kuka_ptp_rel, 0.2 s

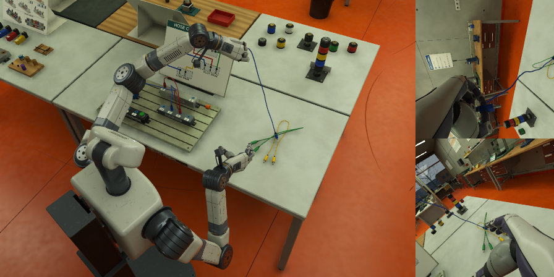R joints 21 9 -21 140 0 -88 95, 520 -82 235, 58 72 -38, 76 -65 -6, 96, tips 15 -12 123, 21 106 124, 4 106 125, -13 107 122, -28 104 102. L joints 110 24 -77 57 97 -57 -67, 759 96 459, 79 6 -61, -8 100 0, 2, tips 15 -34 106, 19 -57 108, 7 -45 62, -10 -43 56, -22 -42 50. Torso joints 631. Base. Camera -149 -645 1400, 42 46 -78, 70 -71 -4

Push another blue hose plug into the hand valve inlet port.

R: PTP_REL {A1 0.01, A2 0.10, A3 0.27, A4 0.11, A5 0.29, A6 -0.05, A7 -0.03}
L: PTP_REL {A1 1.11, A2 1.84, A3 -1.46, A4 1.49, A5 1.72, A6 0.07, A7 -0.16}
L: GRIP(0.0)
